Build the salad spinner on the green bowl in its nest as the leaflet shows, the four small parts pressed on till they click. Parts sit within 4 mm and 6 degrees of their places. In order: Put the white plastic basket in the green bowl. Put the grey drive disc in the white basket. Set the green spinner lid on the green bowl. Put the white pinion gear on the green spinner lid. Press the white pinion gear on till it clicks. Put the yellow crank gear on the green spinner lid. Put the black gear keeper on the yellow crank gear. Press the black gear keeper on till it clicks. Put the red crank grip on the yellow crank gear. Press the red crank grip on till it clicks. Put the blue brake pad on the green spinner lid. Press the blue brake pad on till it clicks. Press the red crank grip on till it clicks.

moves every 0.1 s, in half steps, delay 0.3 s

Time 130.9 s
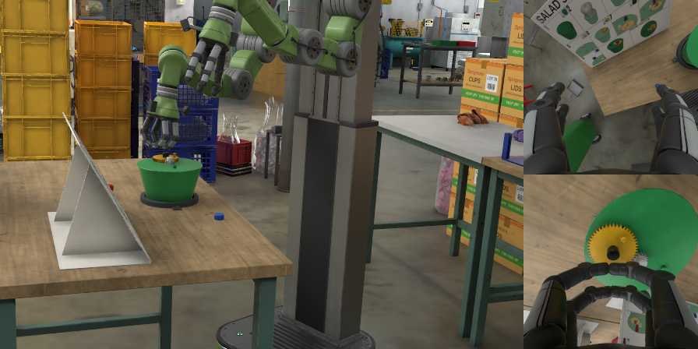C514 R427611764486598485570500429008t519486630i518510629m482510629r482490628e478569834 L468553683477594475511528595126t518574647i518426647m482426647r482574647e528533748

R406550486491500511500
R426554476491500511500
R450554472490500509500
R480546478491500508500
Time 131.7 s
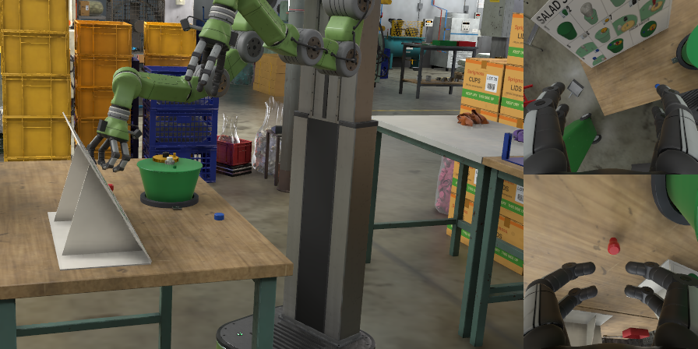C514 R395629758478595477571499429037t519473631i518527631m482527630r482473630e465568827 L468553683477594475511528595126t518574647i518426647m482426647r482574647e528533748

hold
hold
hold
hold
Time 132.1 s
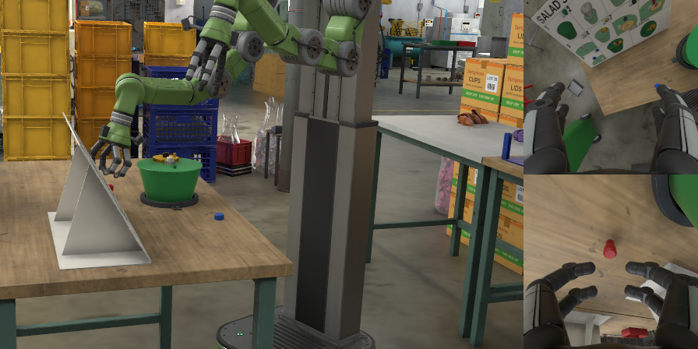C514 R396630757476594476571500429037t519473631i518527631m482527630r482473630e465569827 L468553683477594475511528595126t518574647i518426647m482426647r482574647e528533748

hold
hold
R499514499497500500500t499503499i500499499m500499500r500501500
R497528497t499507498i500494498m500494498r500506498
R499536499t500503500i500498500m500498500r500502500
